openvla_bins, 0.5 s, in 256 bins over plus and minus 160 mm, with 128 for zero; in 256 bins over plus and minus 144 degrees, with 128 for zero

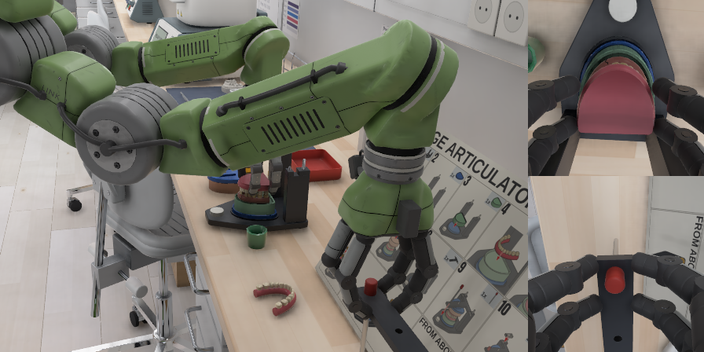R 122 132 662, -4 91 41, 96 -8 27, 21, tips 18 -19 145, 18 18 145, -18 19 145, -18 -19 145. L -14 6 1124, -4 91 41, -31 -40 86, 54, tips 18 35 147, 18 -35 147, -18 -39 147, -18 39 147. Base. Camera 1396, 4 -91 -41

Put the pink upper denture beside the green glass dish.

128 128 128 128 128 128 13 128 128 128 128 128 128 128 128 128 128 128 128 127 127 127 128 128 128 65 128 125 126 128 134 126 128 134 126 128 122 126 128 128 128
